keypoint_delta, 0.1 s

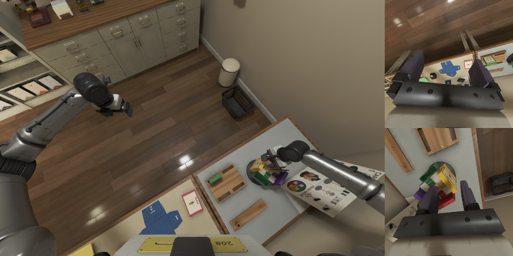R 406 749 99, -20 98 -8, -35 1 94, 46. L -325 543 278, 0 100 0, 100 0 0, 94. Base. Camera 1055, 0 94 35, 100 0 0

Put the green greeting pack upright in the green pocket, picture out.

R459511477476501516530501524 L500500500 B500500500
